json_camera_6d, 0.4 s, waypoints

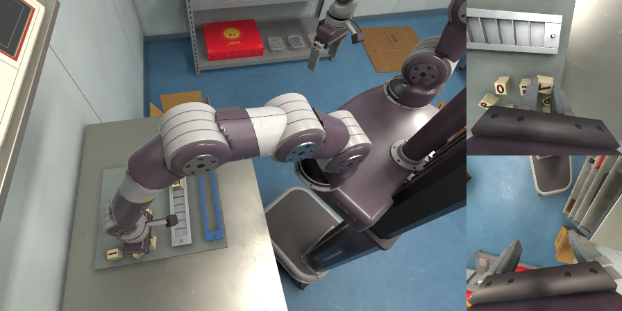R 293 -317 859, -1 51 86, -76 55 -33, 94. L -235 238 728, -2 51 86, 5 86 -50, 27. Base. Camera 806, 1 -51 -86
{"right": {"position": [0.293, -0.317, 0.859], "rotation": [0.645, 0.663, -0.380, -0.764, 0.552, -0.334], "gripper": 0.094}, "left": {"position": [-0.235, 0.238, 0.728], "rotation": [0.999, -0.028, 0.041, 0.045, 0.862, -0.504], "gripper": 0.027}, "base": [0.000, 0.000, 0.000]}

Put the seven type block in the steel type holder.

{"right": {"position": [0.294, -0.317, 0.859], "rotation": [0.645, 0.663, -0.380, -0.764, 0.551, -0.335], "gripper": 0.094}, "left": {"position": [-0.225, 0.204, 0.712], "rotation": [0.959, -0.235, 0.159, 0.283, 0.833, -0.475], "gripper": 0.000}, "base": [0.000, 0.000, 0.000]}
